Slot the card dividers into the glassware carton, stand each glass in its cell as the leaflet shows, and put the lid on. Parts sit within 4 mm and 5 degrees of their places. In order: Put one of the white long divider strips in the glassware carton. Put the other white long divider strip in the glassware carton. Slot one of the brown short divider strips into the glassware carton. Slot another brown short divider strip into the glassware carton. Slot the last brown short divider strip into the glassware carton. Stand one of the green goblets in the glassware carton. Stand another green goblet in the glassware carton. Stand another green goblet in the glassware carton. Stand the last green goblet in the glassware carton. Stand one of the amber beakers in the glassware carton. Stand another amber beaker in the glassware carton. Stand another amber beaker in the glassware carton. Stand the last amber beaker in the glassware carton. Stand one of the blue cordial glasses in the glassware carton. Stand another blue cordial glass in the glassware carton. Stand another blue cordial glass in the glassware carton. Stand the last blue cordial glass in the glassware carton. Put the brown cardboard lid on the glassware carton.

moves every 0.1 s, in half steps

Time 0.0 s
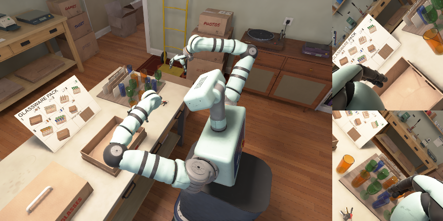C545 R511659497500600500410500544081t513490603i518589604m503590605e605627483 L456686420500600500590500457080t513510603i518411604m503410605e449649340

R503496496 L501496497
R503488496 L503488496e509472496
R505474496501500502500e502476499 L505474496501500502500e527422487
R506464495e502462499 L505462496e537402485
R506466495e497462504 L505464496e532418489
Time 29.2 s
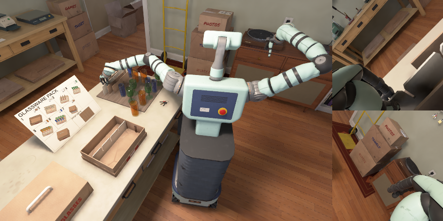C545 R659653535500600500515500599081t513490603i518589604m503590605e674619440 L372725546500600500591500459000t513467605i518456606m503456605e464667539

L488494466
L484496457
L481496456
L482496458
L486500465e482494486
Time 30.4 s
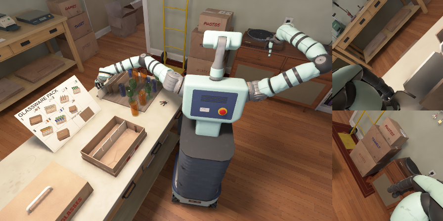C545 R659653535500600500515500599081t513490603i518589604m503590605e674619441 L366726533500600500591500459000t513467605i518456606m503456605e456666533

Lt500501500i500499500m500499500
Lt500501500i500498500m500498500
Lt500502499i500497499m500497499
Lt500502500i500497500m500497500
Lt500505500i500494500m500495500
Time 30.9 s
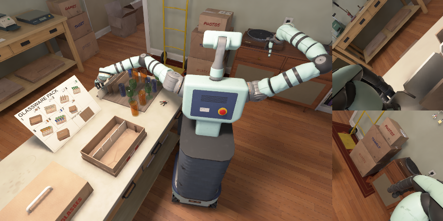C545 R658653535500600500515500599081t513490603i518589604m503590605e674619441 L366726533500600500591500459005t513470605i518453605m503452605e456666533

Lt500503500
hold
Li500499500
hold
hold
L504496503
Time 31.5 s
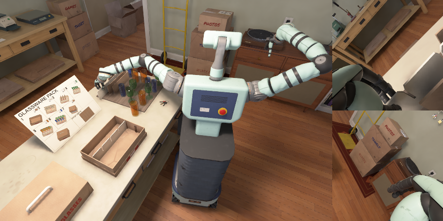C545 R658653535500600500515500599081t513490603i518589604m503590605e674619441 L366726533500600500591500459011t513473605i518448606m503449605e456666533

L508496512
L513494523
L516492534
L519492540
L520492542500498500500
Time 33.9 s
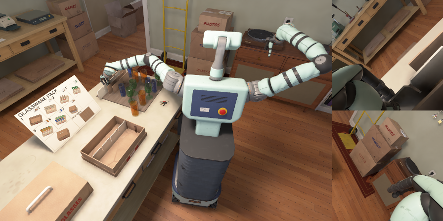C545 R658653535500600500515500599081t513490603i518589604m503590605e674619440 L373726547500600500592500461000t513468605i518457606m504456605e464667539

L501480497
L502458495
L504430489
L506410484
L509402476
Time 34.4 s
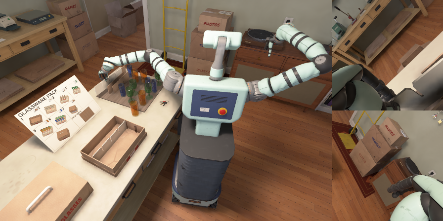C545 R658653535500600500515500599081t513490603i518589604m503590605e674619440 L373712546500600500592500460000t512468605i518458605m503455605e466659539

L512404464e512438497
L518414445e511440495
L523430427t503490496i499503498e512442492
L528450414500502500500e509452491
L531466406e505466491
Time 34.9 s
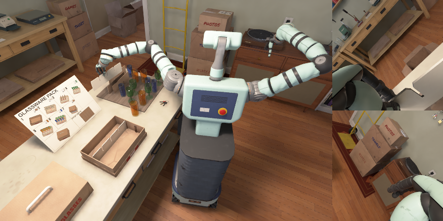C545 R659653535500600500515500599081t513490603i518589604m503590605e674619441 L378693532500600500592501460000t512468604i518458605m503455605e468643537

L532476403499502498500
L532482399
L532486399499502498500
L533486400
L533486398
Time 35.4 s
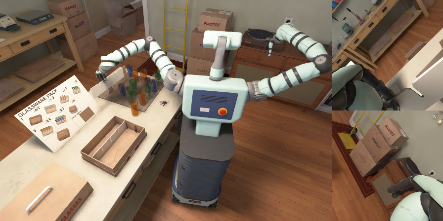C545 R659653535500600500515500599081t513490603i518589604m503590605e674619441 L388687503500600501591500459000t512468604i517458605m503455605e465635532

L532486399
L532488399497502499500
L532488399
L532492399500502500500
L532498399
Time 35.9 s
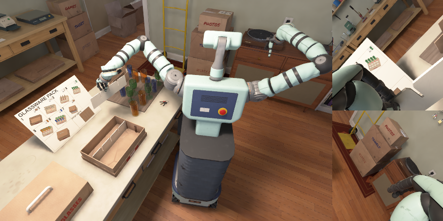C545 R659653535500600500515500599081t513490603i518589604m503590605e674619441 L396684475499600500590501457000t512468604i517458605m503455605e455630521

L532502399499502498500
L532508399
L533512400
L531514401500502500500
L531516401
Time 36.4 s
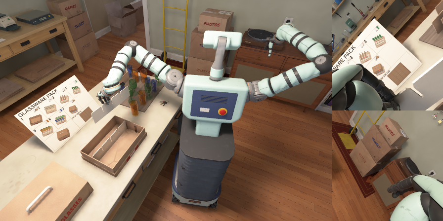C545 R659653535500600500515500599081t513490603i518589604m503590605e674619441 L405687448500600500590500456000t512468604i517458605m503455605e441631503

L533518400
L532518403
L532518403
L531518401500502500500
L533518400
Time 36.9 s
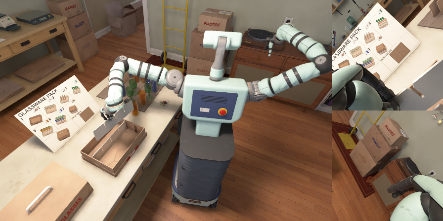C545 R659653535500600500515500599081t513490603i518589604m503590605e674619441 L414693421500600501589500455000t512468604i517458605m503455605e430642478

L532522405
L529524411498500501500
L522524434
L514522460498500501500
L507514481i500502498
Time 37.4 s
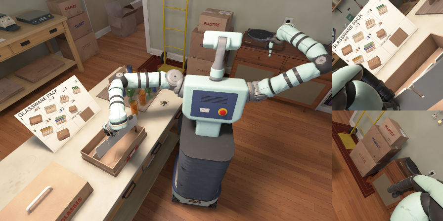C545 R659653535500600500515500599081t513490603i518589604m503590605e674619441 L421700401500600500589500454000t512468604i517458605m503455605e429654458

hold
hold
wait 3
L499498498
hold
hold
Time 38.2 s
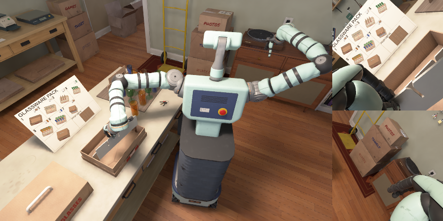C545 R659653535500600500515500599081t513490603i518589604m503590605e674619441 L421701400500600500589500454000t512468604i518458605m503455605e430655457

L500506500508488503500
L498516501514476507500
L500518500511482504500
L502518499506494499500
L499518498
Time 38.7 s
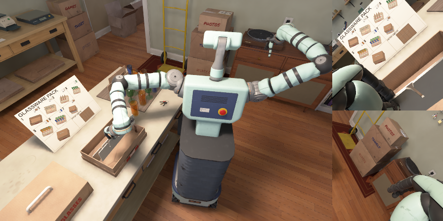C545 R659653535500600500515500599081t513490603i518589604m503590605e674619441 L421705401497600507594505465000t512468604i518458605m503455605e430656456

L498516496
L499508494
L497504495
L499504498496500502500
L504506503495500503500
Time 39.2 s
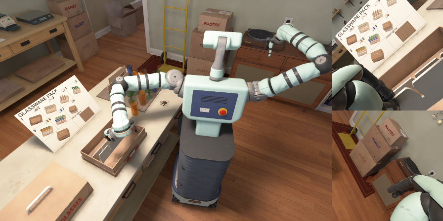C545 R659653535500600500515500599081t513490603i518589604m503590605e674619441 L420708400497600507593505465000t513468604i518458605m503455605e430658456

L504504503
hold
hold
hold
L501500497501502502500
L501504497
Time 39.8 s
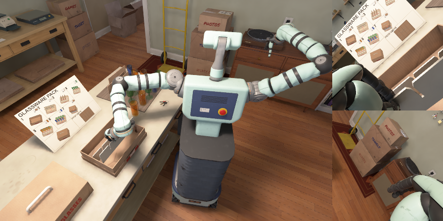C545 R659653535500600500515500599081t513490603i518589604m503590605e674619441 L420709401496600505593506464000t513468604i518458605m503455605e429658456

L499508498
L500510500
L502510499
L501510497
L499506498
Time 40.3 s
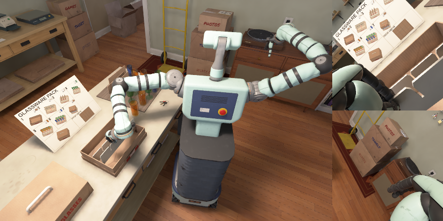C545 R659653535500600500515500599081t513490603i518589604m503590605e674619441 L420713400496600505593506464000t513468604i518458606m503455605e429660456

hold
hold
L502524499
L502550499499502503500t503489496i500503498
L500558500
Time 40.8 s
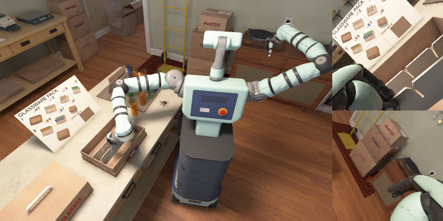C545 R659653535500600500515500599081t513490603i518589604m503590605e674619441 L420719401495600505593507463000t513468604i518457606m503455605e430663455

L500554500500500500500
L500536500
L502516499
L501504497500500500500
hold
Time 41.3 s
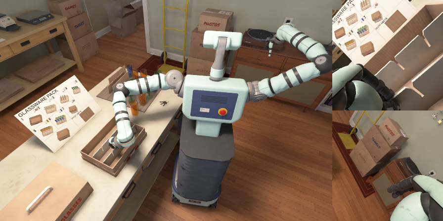C545 R659653535500600500515500599081t513490603i518589604m503590605e674619441 L421727401495600505593507463000t513468604i518458606m503455605e430667454

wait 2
Lt501495499i500501500m500501500
Lt499500500i500499500m500501500
Lt500501500m500499500
Lt500502500i500498501m500498500
Lt501502500i500497501m500497500
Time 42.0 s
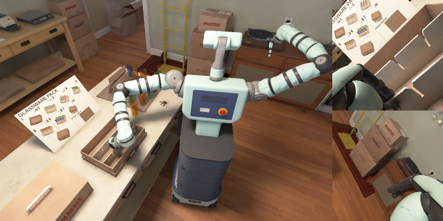C545 R659653535500600500515500599081t513490603i518589604m503590605e674619441 L421727401495600505593507463002t512471604i518457606m503454605e430667454

Lt501502500i500495501m500496500
L500498500t500506500i500488500m500494500
Lt500504500i500488501
Lt500502500i500493499
Li500498499
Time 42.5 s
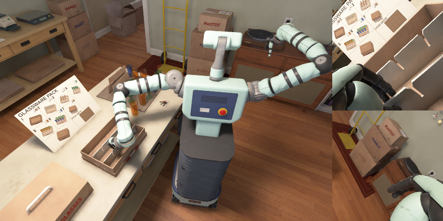C545 R659653535500600500515500599081t513490603i518589604m503590605e674619441 L421728401495600505593507463015t513475604i518446607m503448605e430667454

Lt500499500
hold
L500488500
L501470502
L500448513
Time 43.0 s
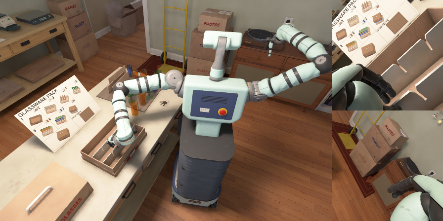C545 R659653535500600500515500599081t513490603i518589604m503590605e674619441 L420723401495600505593507463014t513474604i518447606m503448605e430665455

L497432535
L492428557
L490436578
L487444590501502497500
L486448593
